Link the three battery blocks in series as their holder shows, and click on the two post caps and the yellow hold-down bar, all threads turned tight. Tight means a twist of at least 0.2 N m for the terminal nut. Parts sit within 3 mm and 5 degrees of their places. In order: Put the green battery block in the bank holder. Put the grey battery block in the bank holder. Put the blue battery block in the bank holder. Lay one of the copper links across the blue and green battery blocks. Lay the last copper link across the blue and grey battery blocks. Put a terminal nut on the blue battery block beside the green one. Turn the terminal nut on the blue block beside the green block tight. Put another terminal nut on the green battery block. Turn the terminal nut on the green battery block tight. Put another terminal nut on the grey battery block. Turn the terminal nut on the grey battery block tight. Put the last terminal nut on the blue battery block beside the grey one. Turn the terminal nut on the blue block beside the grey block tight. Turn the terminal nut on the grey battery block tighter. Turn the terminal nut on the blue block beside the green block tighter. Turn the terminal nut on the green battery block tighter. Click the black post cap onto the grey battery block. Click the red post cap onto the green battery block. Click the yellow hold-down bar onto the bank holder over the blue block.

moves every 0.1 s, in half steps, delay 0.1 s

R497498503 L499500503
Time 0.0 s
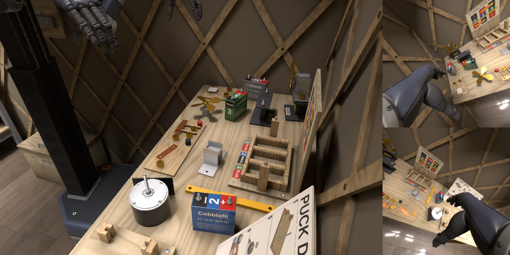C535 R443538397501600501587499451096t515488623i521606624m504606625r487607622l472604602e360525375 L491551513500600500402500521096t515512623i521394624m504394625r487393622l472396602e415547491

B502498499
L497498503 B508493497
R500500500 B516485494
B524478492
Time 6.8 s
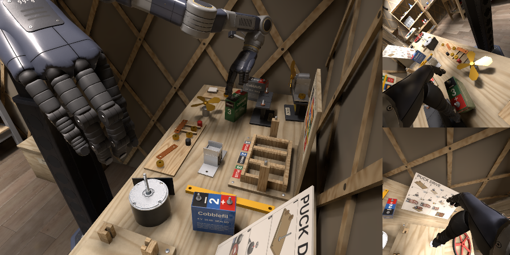C535 R471538311501600500578500438096t515488623i521606624m504606625r487607622l472604602e385525302 L540609474500600500563500577096t514517621i522389622m504386625r490460566l479461560e504539448

hold
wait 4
L499512503
L499526503
L497534503
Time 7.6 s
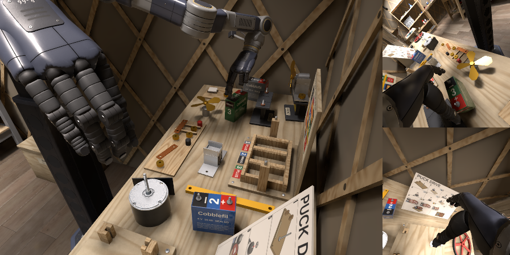C535 R471538311501600500578499438096t515488623i521606624m504606625r487607622l472604602e385525302 L540611474500600500563500577096t514519621i522389622m504385624r490460566l479461560e503541449

L499536503
L499534503
L498528501
L498514501
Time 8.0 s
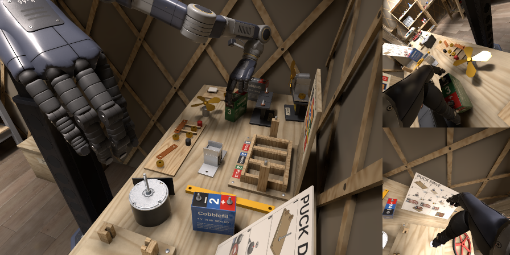C535 R471538311501600500578499438096t515488623i521606624m504606625r487607622l472604602e385525302 L540619474500600500563500577096t514519621i522389622m504385624r490460566l479461560e503544452

hold
hold
Lt501486504i502509504m502513501
Lt501484504i502510504m502514501
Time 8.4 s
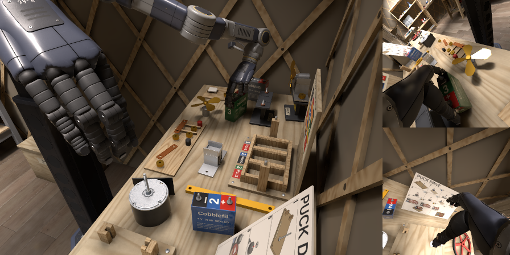C535 R471538311501600500578499438096t515488623i521606624m504606625r487607622l472604602e385525302 L540620474500600500563500577096t515516622i523391623m505388625r490460566l479461560e503545452

Li501504502
Lt500495502m501500500
Lt500477504i500510503m500509501r500500498l500499499
Lt501457502i499520505m500519501r500500497l501500497
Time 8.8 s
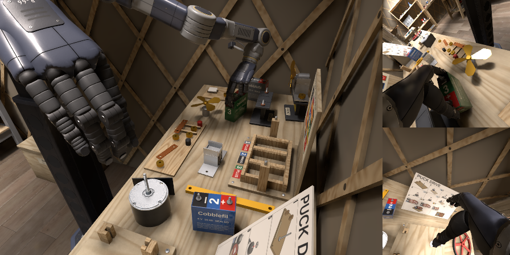C535 R471538311501600500578500438096t515488623i521606624m504606625r487607622l472604602e385525302 L540620474500600500563500578096t515512623i523393624m506396625r490460566l478461560e503544452

Lt503441496i499529505m500527499r500500497l501500497
Lt503442496r500500497l501499497
Lr500500497l501499497
Lr500500497
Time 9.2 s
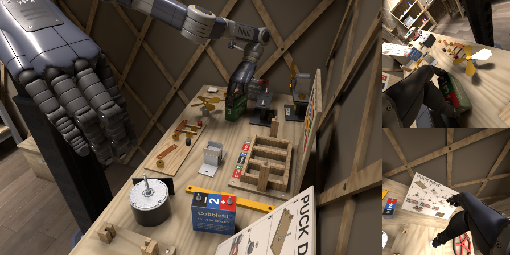C535 R471538311501600500578499438096t515488623i521606624m504606625r487607622l472604602e385525302 L540619474499600500563500578096t515510623i524393624m506398626r490460562l479460556e503544452

Lr500500497l500500498
L496500501
L498484501r500499497l500500498
L498462494500496500500
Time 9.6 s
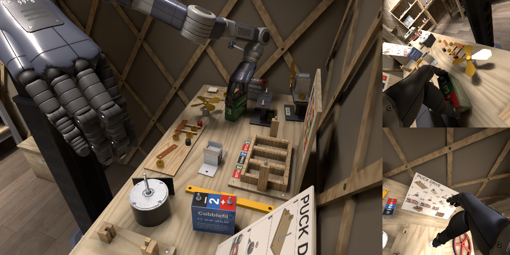C535 R471538311501600500578500438096t515488623i521606624m504606625r487607622l472604602e385525302 L540619474499600500563500578096t515510623i524394624m506398626r491460559l479460553e503544452

L502442470500482500500e500464462
L504428444500468500500m499525499r499499499l500499499e496454446
L502444425499460498500e487462439
L502470419500454500500e479472440
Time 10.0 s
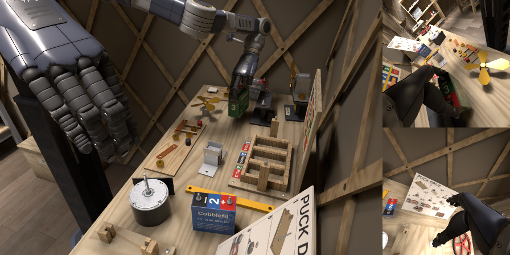C535 R471538311501600500578499438096t515488623i521606624m504606625r487607622l472604602e385525302 L542608464500600500545500589096t515510623i524394624m506398626r490458557l479459552e501537441

L504486418500452500500i498527505r500499499l500499499e476476443
L507488422500452500500e472474442
L507488422500452500500e468474443
L504486420499454498500e463472443
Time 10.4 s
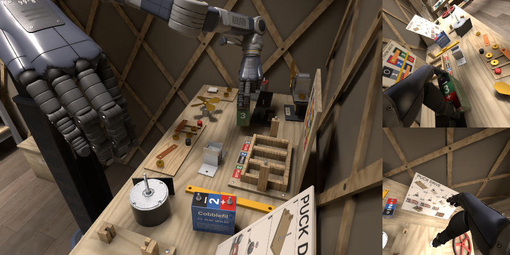C535 R471538311501600500578500438096t515488623i521606624m504606625r487607622l472604602e385525302 L543607446499600500509500600096t515510623i523394624m506398626r490458556l478458551e494532428

L504484420499454498500e457472443
L504486420499452498500e454472446
L504486420499452498500e451474449
L506486420500452500500e448472452
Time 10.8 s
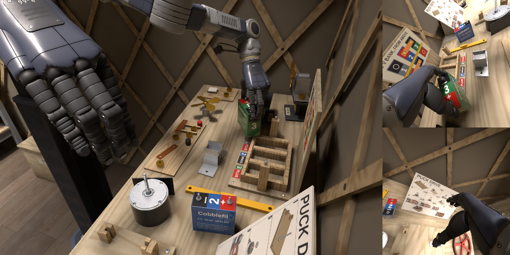C535 R471538311501600500578500438096t515488623i521606624m504606625r487607622l472604602e385525302 L544606427499600500473500596096t515510623i523394624m506398626r490458556l478458551e483526415

L505486422500452500500e445472456
L505484422499454498500e442478461
L505486422501454497500e439480464
L507484422501452497500e445478470
